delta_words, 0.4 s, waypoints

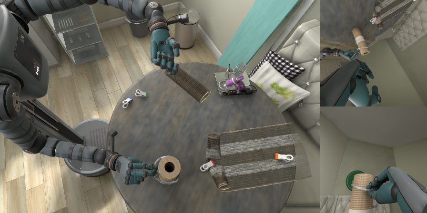R -22 646 92, 98 14 -12, 7 -89 -46, 0, tips 15 40 125, 26 50 126, 6 50 125, -10 43 56, -22 42 51. L 48 398 348, 28 -48 -83, 1 -87 50, 9, tips 17 -30 106, 18 -64 108, 6 -43 74, -10 -41 66, -21 -39 60. Camera 1595, 0 89 46, 100 0 0

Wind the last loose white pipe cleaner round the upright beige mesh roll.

R away 4 tipnear 13 cw 1t501516494i496491497m499494497r500500500l500500500 L right 0 close 1t500500500i500500500m500500500r500500500l500500500
